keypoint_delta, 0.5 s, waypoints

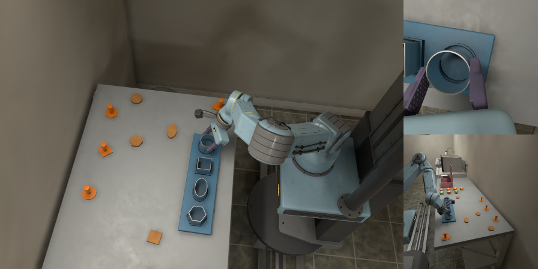R 91 1216 743, -51 85 -10, -22 -2 97, 55. Base. Camera 1276, 5 85 52, 100 -6 0

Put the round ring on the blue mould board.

R497503500498499510502499491 B500500500
